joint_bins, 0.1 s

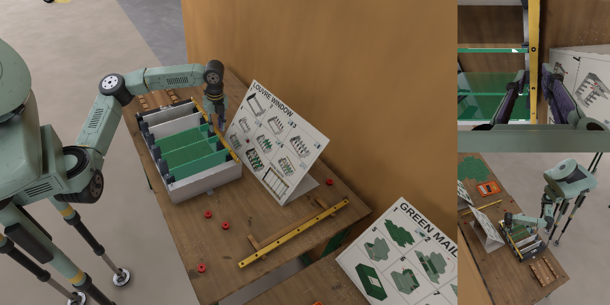R joints -59 108 81 88 72 99 -122, 751 113 124, 0 0 -100, 100 0 0, 30. Torso joints 607. Base. Camera 392 -671 871, 32 61 -72, 88 -47 0

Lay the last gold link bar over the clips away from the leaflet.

135 131 125 127 125 131 133 76 128 128 128 128
